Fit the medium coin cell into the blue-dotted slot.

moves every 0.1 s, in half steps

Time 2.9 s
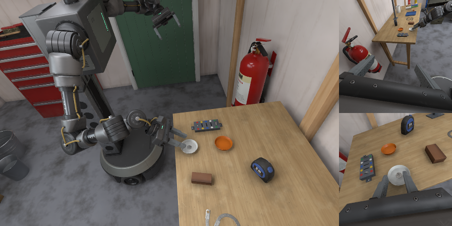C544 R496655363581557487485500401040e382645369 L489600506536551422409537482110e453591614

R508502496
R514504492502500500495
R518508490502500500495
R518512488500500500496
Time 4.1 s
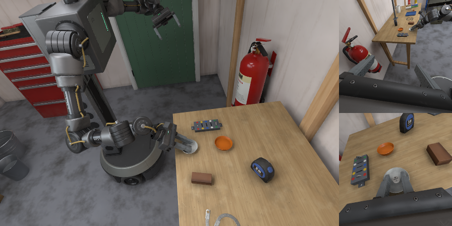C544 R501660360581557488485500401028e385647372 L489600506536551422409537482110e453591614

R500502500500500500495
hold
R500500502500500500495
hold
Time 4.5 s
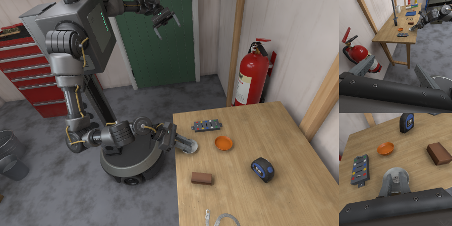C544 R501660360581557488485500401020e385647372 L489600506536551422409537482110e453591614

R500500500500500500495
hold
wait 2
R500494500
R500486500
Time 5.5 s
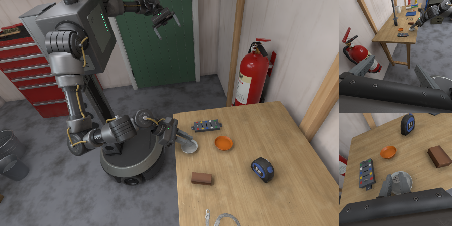C544 R503654362578561489481507402019e393643365 L489600506537551422409537482110e453591614

R520478516546534521500e599434428
R518484514550542521500e590412416
R516490516554548521500e580394414
R514494514554552521500e575388425
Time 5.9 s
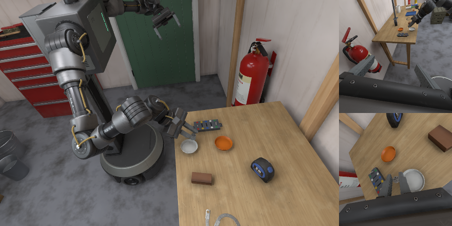C544 R507650366567574492452535420019e411627349 L489600506537551422409537482110e453591614

R514496516552556521500e573396443
R514496518552560521500e571400459
R512498518550564521500e567406471
R510500518546566521500e562416483
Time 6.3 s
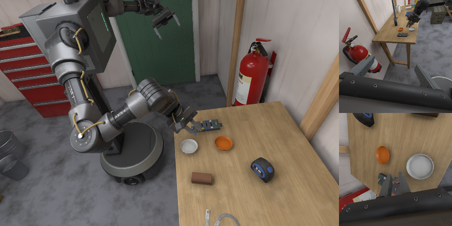C544 R510650369553585496420548464019e426606340 L490600506537551422409537482110e453591614

R510500518542568521500e562424495
R510500520538568521500e558434503
R510502522536572521500e558440509
R510504522532572519500e554450515
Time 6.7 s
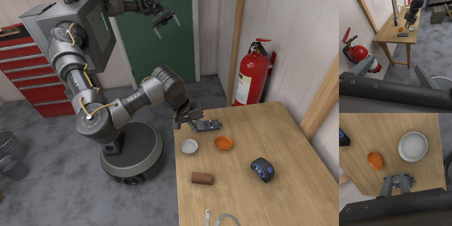C544 R512650374538592498410538521019e438592340 L489600506537551422409537482110e453591614

R510502522530574519500e552456519
R510504524528574519500e552458523
R511506526524576518500e549466527
R513506528520576516500e547468529
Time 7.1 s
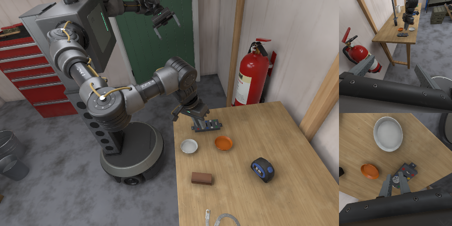C544 R514651378525597500432518571019e449583344 L489600506537551422409537482110e453591614

R513508530518576512500e541466527
R513510528518578510500e538462525
R514512524516572506500e532468523
R514516522512558502500e524476518
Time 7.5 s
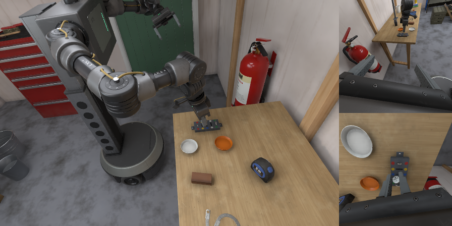C544 R517653384518598501480503598019e457576350 L489600506536551422409537482110e453591614

R510518516508540500500e518484514
R504516508504520500500
R500510504
R500504502
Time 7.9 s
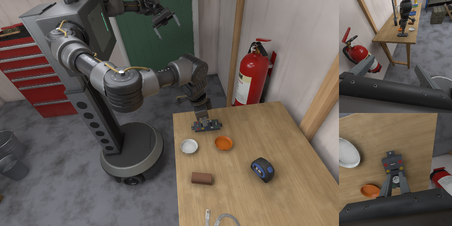C544 R519656386517598501498500600019e459574352 L490600506536551422409537482110e453591614

hold
hold
R500504500
R502508500
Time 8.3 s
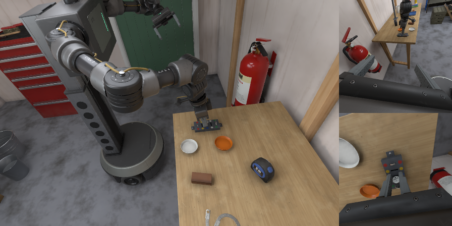C544 R519657387517598501498499600019e459575352 L489600506536551422409537482110e453591614

R502508500
R502506502
R502504502
R502504500
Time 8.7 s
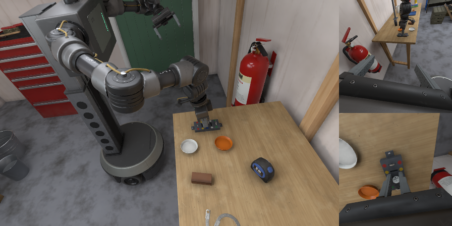C544 R519659387517598501497499600019e460576353 L489600506536551422409537482110e453591614

hold
R502502500
hold
R500502500
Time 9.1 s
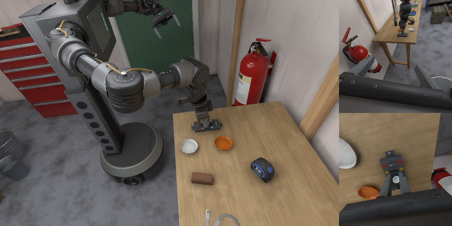C544 R520659387517598501497500600019e460576353 L489600506536551422409537482110e453591614

hold
R496500500
R496500500
R494502500
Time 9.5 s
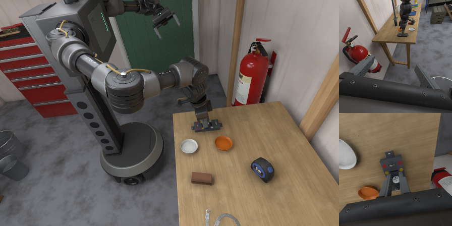C544 R519659387518598501498499600019e460576352 L490600506536551422409537482110e453591614

R494502500
R494500500
hold
hold
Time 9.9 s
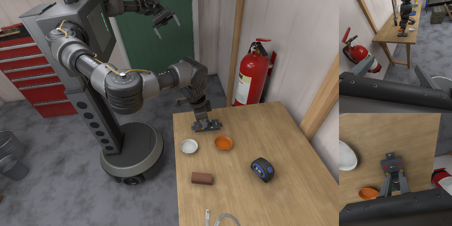C544 R518659387518598501498499600019e459576352 L490600506536551422409537482110e453591614

hold
R498500500498500502513
hold
R500500500500500500500
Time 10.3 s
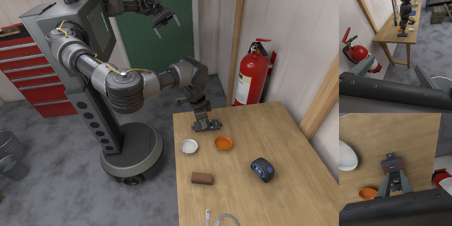C544 R518659387517599500498500600032e460576352 L489600506536551422409537482110e453591614

hold
hold
hold
R500494500
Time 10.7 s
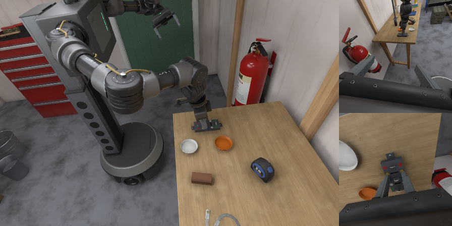C544 R518659387517599500498500600032e459576352 L489600506536551422409537482110e453591614

R500488500
R498472500
R496456500500500498500e500462494
R492442502496500492519e494446488
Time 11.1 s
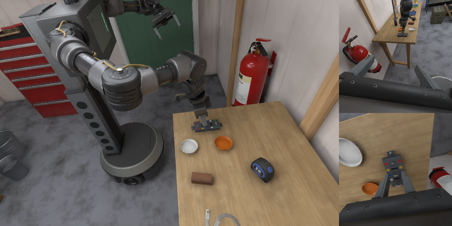C544 R518654387518598500497500600032e459572351 L490600506536551422409537482110e453591614

R484434504492502482500e484442482
R478436506488502476527e478446480
R474444505488502476500e478452482
R476460506492502482500e486462490
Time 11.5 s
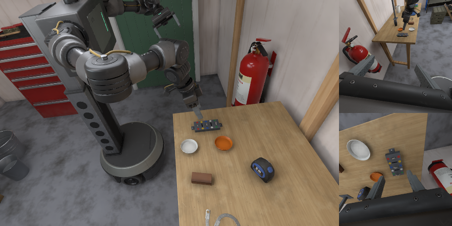C544 R513639388535594492500508600060e455561347 L489600506536551422409537482110e453591614

R482476504e492470496
R490488502498500498500
hold
hold
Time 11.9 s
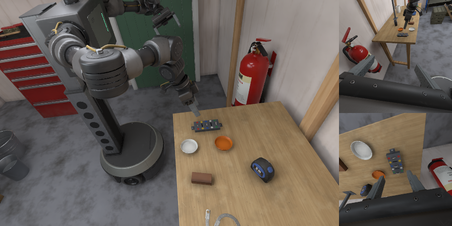C544 R511637388537593491500510600060e454557347 L490600506536551422409537482110e453591614

hold
hold
hold
hold
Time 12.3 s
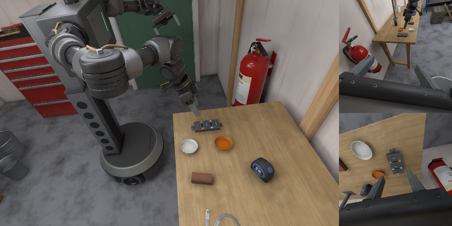C544 R511637388536593491500510600060e454557347 L489600506536551422409537482110e453591614

hold
hold
hold
hold
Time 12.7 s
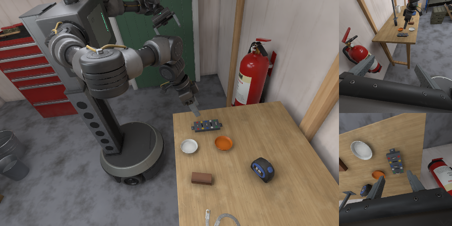C544 R511637388536593491500510600060e454557347 L489600506536551422409537482110e453591614

done
